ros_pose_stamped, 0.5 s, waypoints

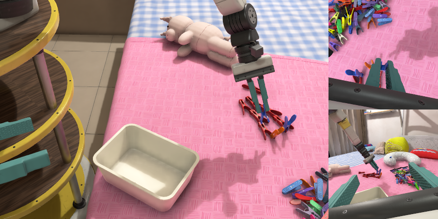R 516 -13 881, 23 97 -7, 95 -21 22, 110. L 592 607 633, 55 -12 -83, -64 -70 -32, 13. Camera 952 -124 1298, -55 51 -66, 68 73 0
right_pose: {position: {x: 0.5158, y: -0.0132, z: 0.8809}, orientation: {x: -0.520, y: -0.515, z: -0.577, w: 0.363}}
right_gripper: {position: 0.1100}
left_pose: {position: {x: 0.5921, y: 0.6065, z: 0.6331}, orientation: {x: -0.875, y: 0.383, z: -0.289, w: 0.058}}
left_gripper: {position: 0.0128}

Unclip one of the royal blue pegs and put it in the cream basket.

right_pose: {position: {x: 0.5157, y: -0.0134, z: 0.8809}, orientation: {x: -0.520, y: -0.515, z: -0.577, w: 0.362}}
left_pose: {position: {x: 0.5227, y: 0.4365, z: 0.6770}, orientation: {x: -0.911, y: 0.299, z: -0.283, w: 0.021}}
left_gripper: {position: 0.0091}
